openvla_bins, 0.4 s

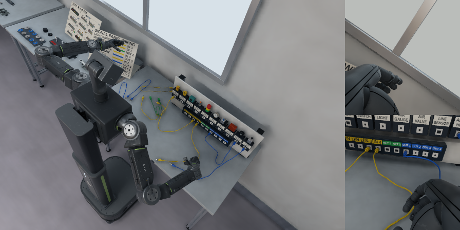R 100 289 1422, -51 14 85, 76 -38 52, 14, tips 14 21 90, 14 58 91, 5 37 63, -8 34 55, -18 33 50. L -360 -481 1569, 92 32 23, -12 78 -61, 81, tips 13 10 103, 18 -89 104, 3 -90 105, -11 -90 102, -24 -88 86. Base. Camera 1390, 13 -60 -79

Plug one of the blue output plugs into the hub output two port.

99 150 147 145 101 83 46 128 128 128 128 128 128 128 128 128 128 128 128 128 128 128 128 128 128 128 128 128 255 128 128 128 128 128 128 128 128 128 128 128 128 128 128 128 128 128 128
